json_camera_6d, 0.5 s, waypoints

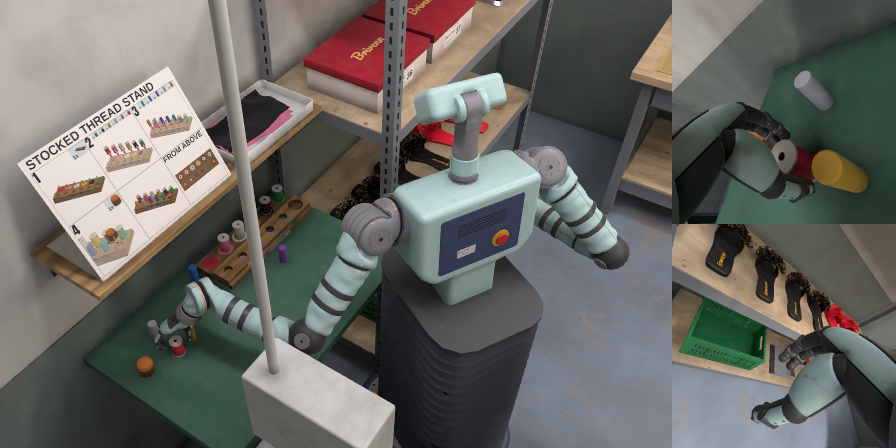R 486 9 2146, 2 71 71, -44 -63 64, 55, tips 13 5 105, 18 73 105, 3 73 106. L -425 312 1823, 3 70 71, 96 -21 17, 50, tips 13 -8 105, 18 -71 106, 3 -71 105. Base. Camera 1544, -2 -71 -71
{"right": {"position": [0.486, 0.009, 2.146], "rotation": [-0.896, 0.328, -0.299, -0.444, -0.627, 0.640], "gripper": 0.055, "thumb": [0.013, 0.005, 0.105], "index": [0.018, 0.073, 0.105], "middle": [0.003, 0.073, 0.106]}, "left": {"position": [-0.425, 0.312, 1.823], "rotation": [-0.274, -0.677, 0.683, 0.961, -0.214, 0.173], "gripper": 0.050, "thumb": [0.013, -0.008, 0.105], "index": [0.018, -0.071, 0.106], "middle": [0.003, -0.071, 0.105]}, "base": [0.000, 0.000, 0.000]}

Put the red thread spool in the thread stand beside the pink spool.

{"right": {"position": [0.486, 0.009, 2.146], "rotation": [-0.896, 0.329, -0.299, -0.444, -0.627, 0.640], "gripper": 0.056, "thumb": [0.013, 0.005, 0.105], "index": [0.018, 0.074, 0.105], "middle": [0.003, 0.074, 0.106]}, "left": {"position": [-0.425, 0.312, 1.823], "rotation": [-0.273, -0.678, 0.682, 0.961, -0.213, 0.173], "gripper": 0.035, "thumb": [0.013, -0.015, 0.105], "index": [0.018, -0.062, 0.106], "middle": [0.003, -0.062, 0.105]}, "base": [0.000, 0.000, 0.000]}
